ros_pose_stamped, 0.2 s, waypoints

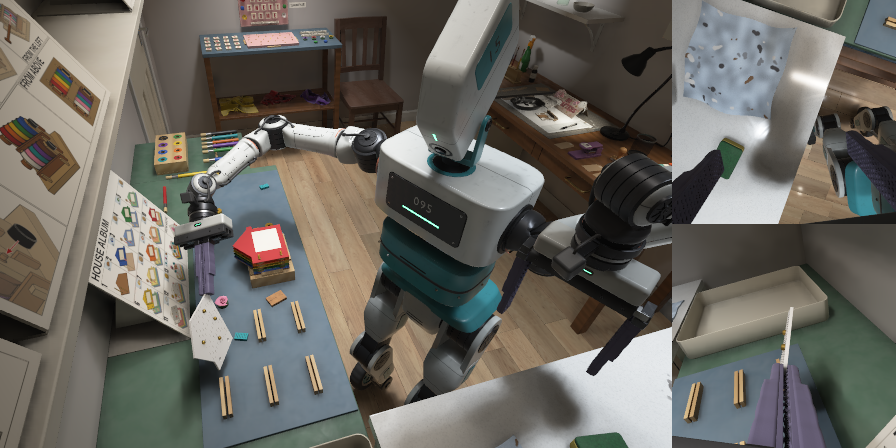R 555 -252 188, 47 77 -43, 71 -62 -33, 3. L 287 334 403, 0 0 -100, 0 -100 0, 128. Base. Camera 767 374 912, -53 -54 -65, -73 68 3
right_pose: {position: {x: 0.5549, y: -0.2519, z: 0.1880}, orientation: {x: -0.803, y: -0.267, z: -0.407, w: 0.344}}
right_gripper: {position: 0.0028}
left_pose: {position: {x: 0.2868, y: 0.3338, z: 0.4031}, orientation: {x: 1.000, y: 0.002, z: 0.001, w: 0.002}}
left_gripper: {position: 0.1280}
base: {forward: 0.0000, left: 0.0000, turn_left: 0.000}

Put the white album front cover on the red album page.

right_pose: {position: {x: 0.5449, y: -0.2802, z: 0.1872}, orientation: {x: -0.800, y: -0.199, z: -0.419, w: 0.381}}
right_gripper: {position: 0.0002}
left_pose: {position: {x: 0.2867, y: 0.3339, z: 0.4031}, orientation: {x: 1.000, y: 0.002, z: 0.001, w: 0.001}}
